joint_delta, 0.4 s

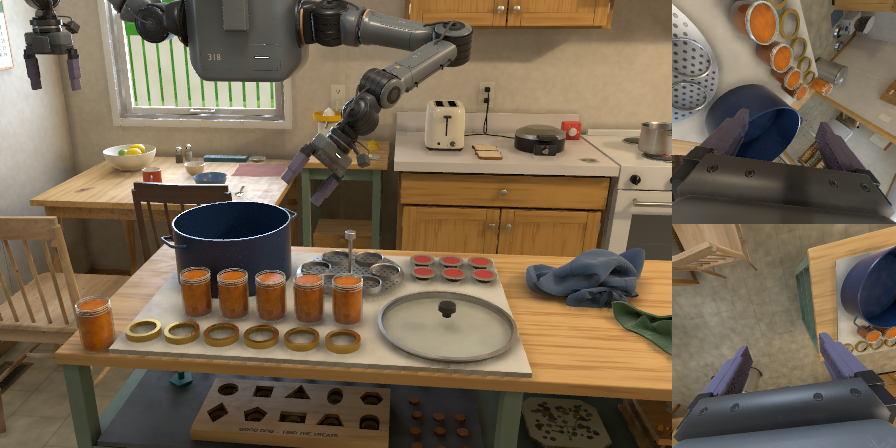R joints -3 127 11 129 -69 32 139, 346 -392 486, 0 0 -100, 0 100 0, 94. L joints 64 76 -86 117 -36 3 -13, 456 239 276, 32 -59 -74, 56 -52 65, 94. Torso joints 710. Base. Camera 1730 491 665, -93 -13 -34, -14 99 0

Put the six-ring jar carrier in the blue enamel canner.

R501501500500499501500500 L626496386540392452631500 T499 B500500500
